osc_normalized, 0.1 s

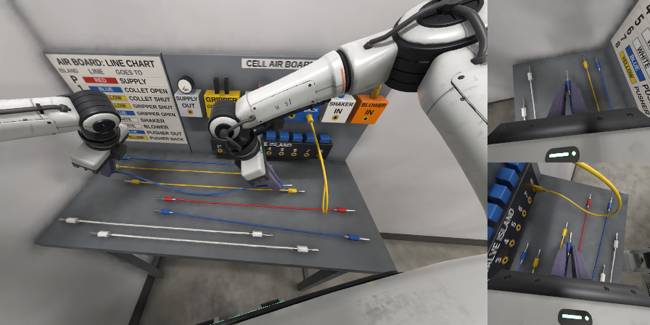R 407 -177 80, -7 -50 -86, -98 19 -3, 13. L 559 305 101, 28 46 -84, 92 -38 10, 13. Base. Head -13 47. Camera 148 -18 484, 66 -16 -73, -23 -97 0

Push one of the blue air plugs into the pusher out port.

[0.003, 0.002, 0.122, 0.014, -0.013, 0.115, 1.00, 0.003, -0.045, 0.019, -0.014, -0.031, -0.087, 0.99, 0.000, 0.000, 0.000, 0.000, 0.000]
